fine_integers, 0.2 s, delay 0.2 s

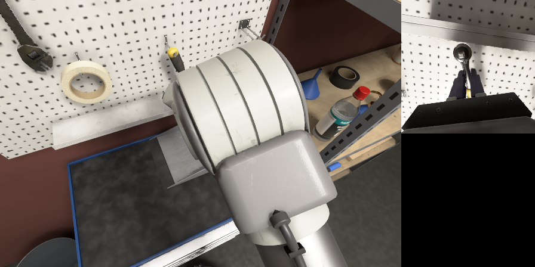R 576 431 1309, 71 70 -12, -69 65 -31, 15. Camera 116 238 1766, 54 16 -83, 35 -93 5
57620,43077,130886,-8881,14516,3392,1539

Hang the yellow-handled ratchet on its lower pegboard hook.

55717,45859,130138,-6863,15661,5599,0
